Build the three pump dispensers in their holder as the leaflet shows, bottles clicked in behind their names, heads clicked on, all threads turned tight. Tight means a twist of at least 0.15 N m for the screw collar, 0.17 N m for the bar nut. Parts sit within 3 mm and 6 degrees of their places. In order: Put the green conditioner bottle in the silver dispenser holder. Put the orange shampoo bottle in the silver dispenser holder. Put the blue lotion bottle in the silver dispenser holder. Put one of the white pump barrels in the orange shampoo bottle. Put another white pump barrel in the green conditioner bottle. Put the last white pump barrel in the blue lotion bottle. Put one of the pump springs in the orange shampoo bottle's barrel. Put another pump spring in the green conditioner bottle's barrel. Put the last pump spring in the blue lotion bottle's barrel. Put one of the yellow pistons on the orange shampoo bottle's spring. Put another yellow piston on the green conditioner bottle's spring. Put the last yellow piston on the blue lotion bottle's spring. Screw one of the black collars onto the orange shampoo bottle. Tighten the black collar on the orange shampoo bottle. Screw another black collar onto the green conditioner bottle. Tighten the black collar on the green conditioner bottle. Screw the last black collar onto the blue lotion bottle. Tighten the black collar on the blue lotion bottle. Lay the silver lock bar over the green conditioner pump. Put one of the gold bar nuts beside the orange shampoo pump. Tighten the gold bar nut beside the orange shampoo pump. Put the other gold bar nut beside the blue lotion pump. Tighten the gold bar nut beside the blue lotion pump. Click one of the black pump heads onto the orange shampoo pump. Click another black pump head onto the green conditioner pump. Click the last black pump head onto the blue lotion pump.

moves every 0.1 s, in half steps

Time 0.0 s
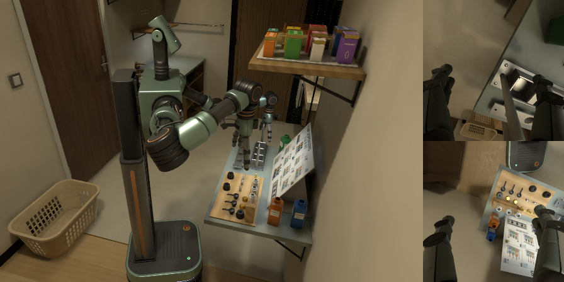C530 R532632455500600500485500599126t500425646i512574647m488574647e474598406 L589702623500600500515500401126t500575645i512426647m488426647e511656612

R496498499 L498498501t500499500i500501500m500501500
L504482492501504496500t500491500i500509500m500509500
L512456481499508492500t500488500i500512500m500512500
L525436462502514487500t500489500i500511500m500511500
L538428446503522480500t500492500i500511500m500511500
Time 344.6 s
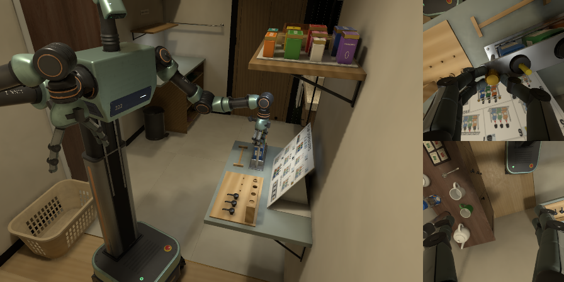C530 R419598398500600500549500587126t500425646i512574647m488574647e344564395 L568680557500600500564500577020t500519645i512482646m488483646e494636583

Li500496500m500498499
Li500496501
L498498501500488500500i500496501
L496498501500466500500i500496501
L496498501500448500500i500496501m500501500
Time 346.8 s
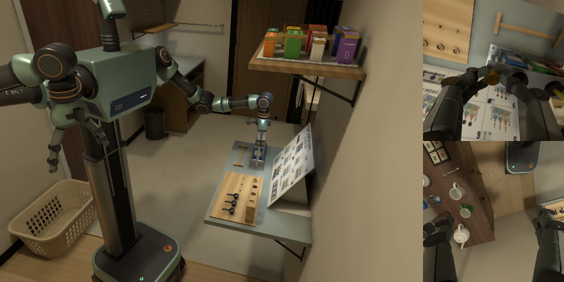C530 R419598398500600500549500587126t500425646i512574647m488574647e344564395 L567680557500600500506500600014t500517645i512486646m488485646e494636583

L499500503500538500500
L499500504500556500500
L499500504500560500500t500477489i500519492m500518493
L499500503500548500500t500474487i500522490m500520492
L497500503500526500500t500472484i500525488m500522490
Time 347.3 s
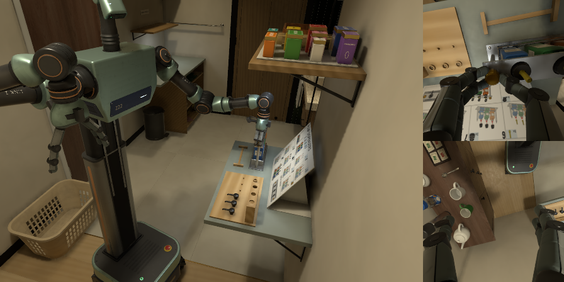C530 R419598398500600500549500587126t500425646i512574647m488574647e344564395 L568680557500600500545500589014t500516645i512485647m488486646e494636583

Lm500521490
hold
hold
L495500504500508500500
L495500504500516500500
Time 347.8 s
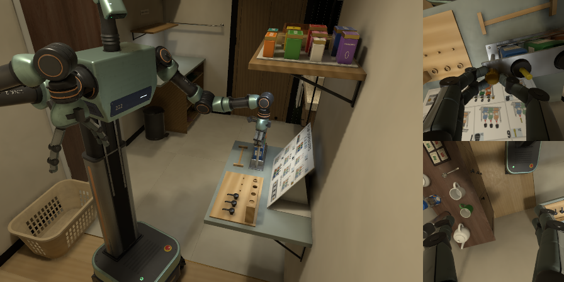C530 R419598398500600500549500587126t500425646i512574647m488574647e344564395 L568680557500600500549500587014t500516644i512484647m488487646e494636583

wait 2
Lt500472485i500527487m500518491
hold
Lt500479490i500521491m500514494
Lt500492497i500507498m500505498
Lt500501500i500499500m500499500
Lt500502500i500498500m500498500
Lt500503500i500497500m500497500
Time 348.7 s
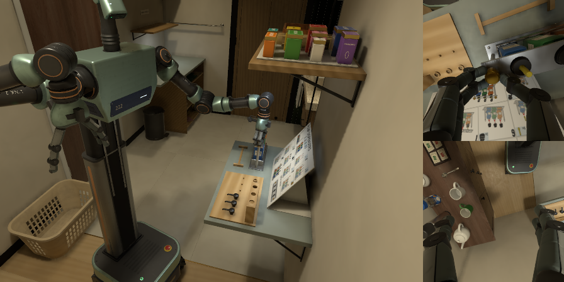C530 R419598398500600500549500587126t500425646i512574647m488574647e344564395 L568680557501600500555500583018t500518645i512481647m488486646e494636583

hold
Lm500499500
L497500503500500500500i500498500m500500499
L499500503500496500500t500499500
L499498503500478500500
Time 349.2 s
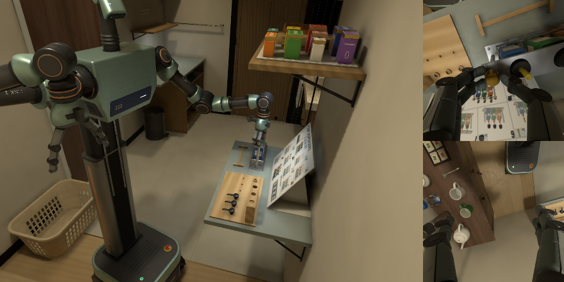C530 R419598398500600500549500587126t500425646i512574647m488574647e344564395 L567680557500600500553500585022t500520645i512480646m488482646e493636584

L499498503500456500500m500502499
L499496503500444500500
L497494503500442500500m500503499
L496494501500442500500m500503499
L496498501500446500500m500504499
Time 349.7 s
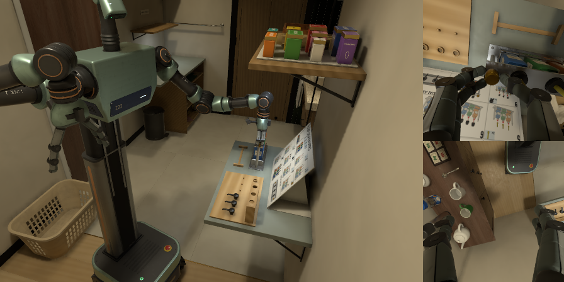C530 R419598398500600500549500587126t500425646i512574647m488574647e344564395 L567679557500600500507500600022t500519645i512479647m488482646e494636584

L498498501500464500500
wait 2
Lm500504499
Lt500502501i500504500m500499501
Li500505500m500498501
Li500505500
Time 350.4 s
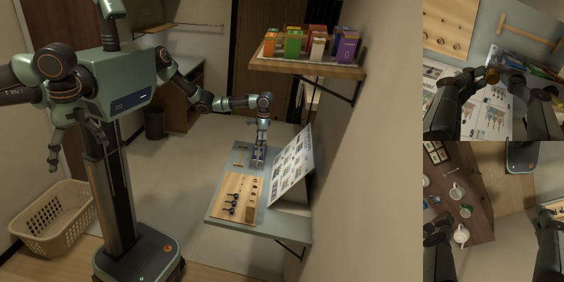C530 R419598398500600500549500587126t500425646i512574647m488574647e344564395 L567679557500600500496500600022t500520645i512482647m488482646e494636583

Li500505500
Lt500499500i500501500
Lt500488496i500509497m500509497
Lt500477489i500517492m500518493
Lt500475488i500520491m500520492
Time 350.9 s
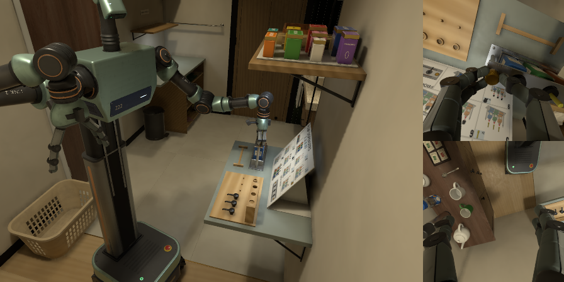C530 R419598398500600500549500587126t500425646i512574647m488574647e344564395 L567679557500600500496500600015t500516644i512486646m488483646e494636583

L499498503499504498500t500481491i500515493m500515494
L499500503499524498500i500515494m500516494
L499502503500548500500t500481492i500516494m500517494
L499502503500560500500t500480491
L499502503500558500500i500517493
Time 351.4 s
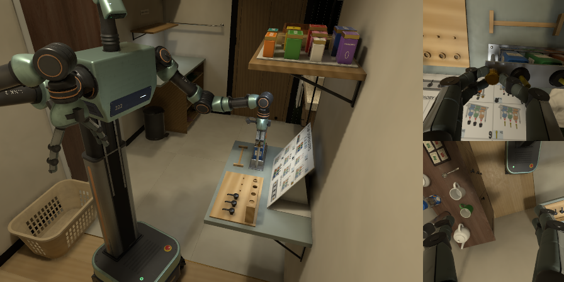C530 R419598398500600500549500587126t500425646i512574647m488574647e344564395 L568679557501600500529500596014t500516644i512485646m488486645e493636584

L497502503500538500500t500477488i500520491m500516493
L495502504501516502500t500474486i500523489m500517492
Lt500473485i500525488m500518492
L495500504
Lt500479490i500519492m500514494
Lt500493497i500507498m500505498
Lt500501500i500499500m500499500
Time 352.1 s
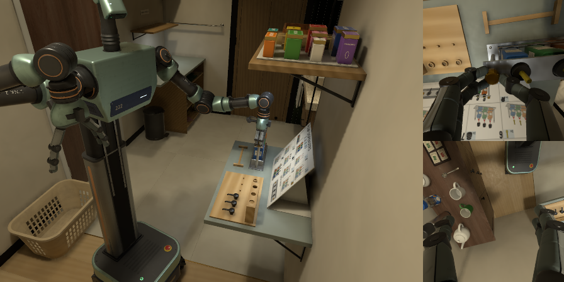C530 R419598398500600500549500587126t500425646i512574647m488574647e344564395 L568679557500600500539500592015t500517644i512484647m488486645e494636584

Lt500502500i500498500m500498500
Lt500502500i500498500m500498500
hold
L497496503
L496474499
L494450494t500499500
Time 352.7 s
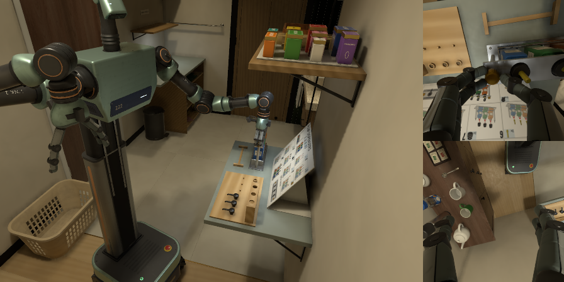C530 R419598398500600500549500587126t500425646i512574647m488574647e344564395 L567678557500600500540500592021t500519644i512481647m488482646e494636584

L486450479
L479470463500496500500t500501501i500498500m500498501
L471498442500486500500t500502501m500497501
L467520425500476500500
L463538418500472500500t500502500
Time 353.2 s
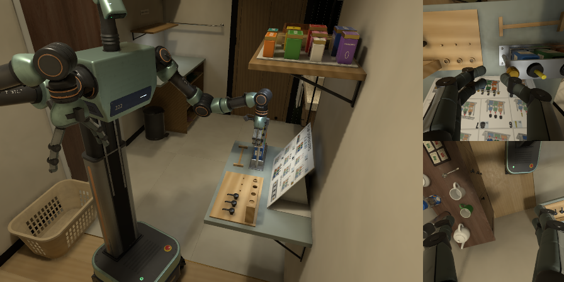C530 R419598398500600500549500587126t500425646i512574647m488574647e344564395 L563672548500600500534500594022t500520645i512480647m488481646e493639576

L460546417500470500500
L459552421500470500500t500501500m500499500
L463552426500470500500
L471552442500476500500
L481546464500484500500
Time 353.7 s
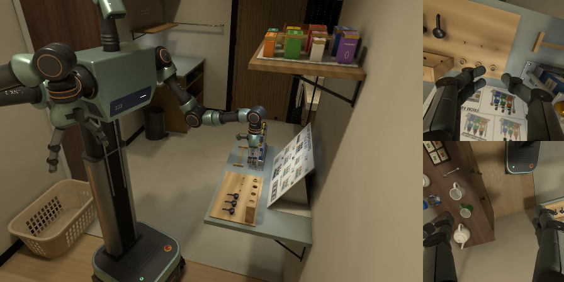C530 R419598398500600500549500587126t500425646i512574647m488574647e344564395 L554685527500600501508499600025t500521645i512479647m488480646e484646560

L490530482
L497510497497498499500
hold
hold
hold
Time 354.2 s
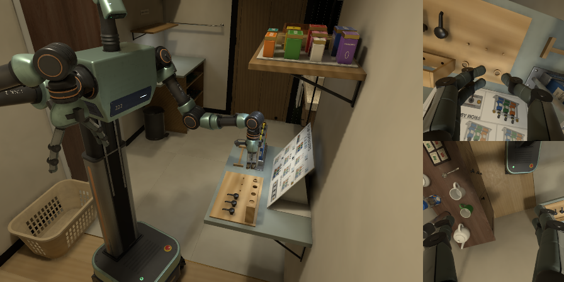C530 R419598398500600500549500587126t500425646i512574647m488574647e344564395 L552690523500600500503500600025t500521645i512479647m488480646e482647559

hold
L501498502
hold
L501498502
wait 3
B498503495
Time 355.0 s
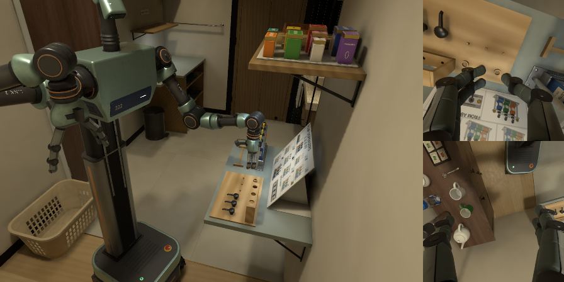C530 R419598398500600500549500587126t500425646i512574647m488574647e344564395 L552690523500600500503500600025t500521645i512479647m488480646e482646559

B493511481
B486521463
B480530448
B477534442
B479533446
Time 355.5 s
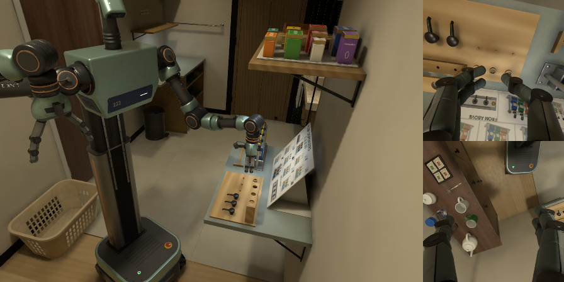C530 R401598409500600500560500580126t500425646i512574647m488574647e325564417 L550690515500600500517500599025t500521645i512479647m488480646e485647560

B483526457
B490515474
hold
hold
hold
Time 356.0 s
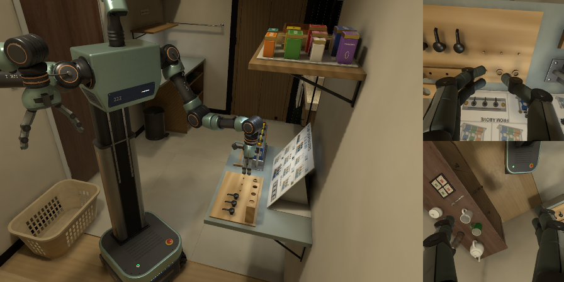C530 R391598418500600500567500574126t500425646i512574647m488574647e316564432 L548690511500600500525500597025t500521645i512479647m488480646e487646561

hold
hold
hold
hold
hold
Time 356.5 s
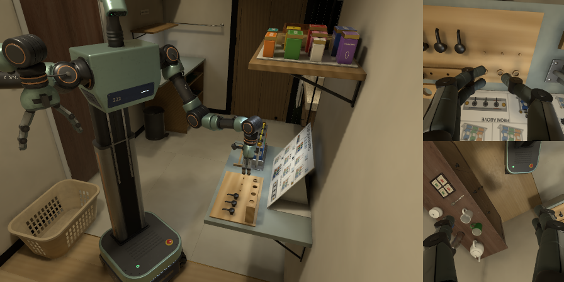C530 R391598418500600500567500575126t500425646i512574647m488574647e316564431 L548690511500600500525500597025t500521645i512479647m488480646e487646561

hold
hold
L481512477
L463528454
L449540433
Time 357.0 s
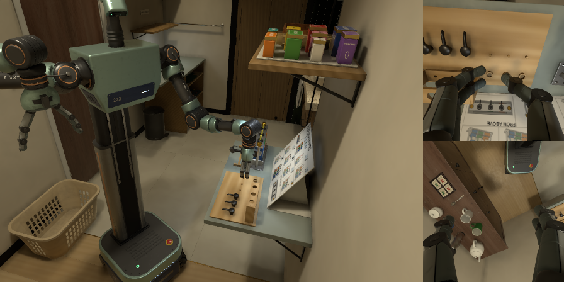C530 R391598418500600500567500574126t500425646i512574647m488574647e316564431 L546692507500600500525500597025t500521645i512479647m488480646e484647557

L447544428
L457546443500498500500
L470546462
L486528486
L495510498
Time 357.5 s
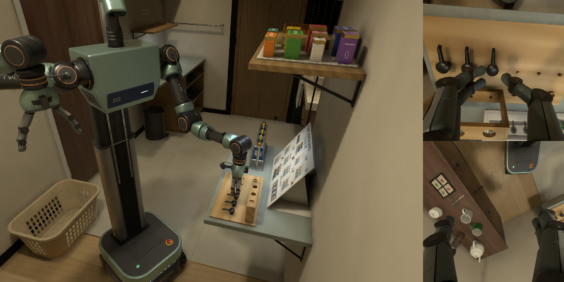C530 R391598417500600500567500575126t500425646i512574647m488574647e316564431 L535704492500600500524500597025t500521645i512479647m488480646e477647547

hold
hold
L501516502500502500500t500503500i500498500m500497500
L501534502500504500500
L501538504i500498500
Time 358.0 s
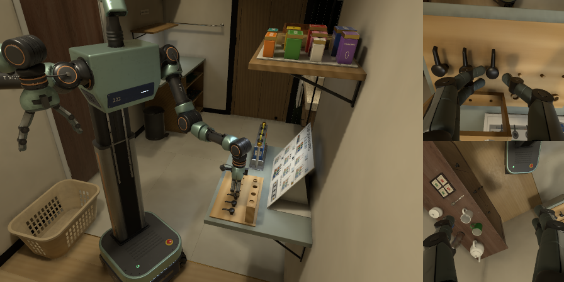C530 R391598418500600500567500575126t500425646i512574647m488574647e316564431 L535708492500600500525500597028t500523645i512478647m488478646e477647547

L501530504
L499516504
hold
hold
hold
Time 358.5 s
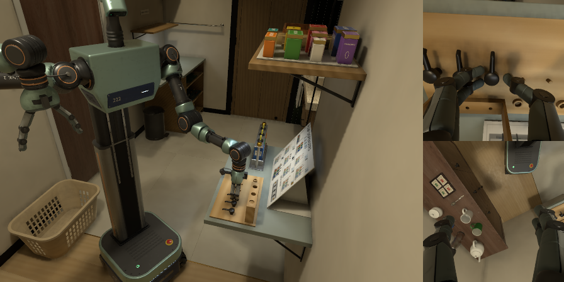C530 R391598418500600500567500575126t500425646i512574647m488574647e316564431 L535712493500600500526500597030t500524645i512477647m488477646e477647547

Lt500497500i500505500m500504500
Lt500496500m500505500
Li500505500
Lt500496500i500506500m500505500
Lt500496500i500506500m500505500
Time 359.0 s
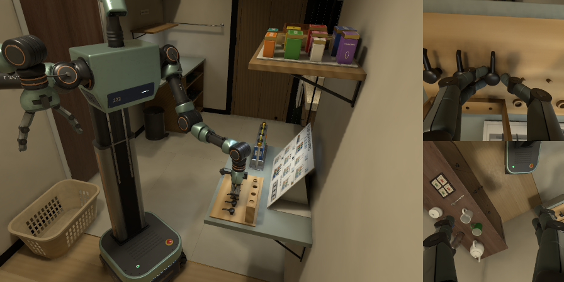C530 R391598418500600500567500575126t500425646i512574647m488574647e316564431 L535712493500600500526500597020t500520645i512483647m488482647e477647547

Lt500496501i500506500m500502500
Lt500495498i500505498m500505498
Lt500482492i500515493m500515494
Lt500475487i500520490m500520491
hold
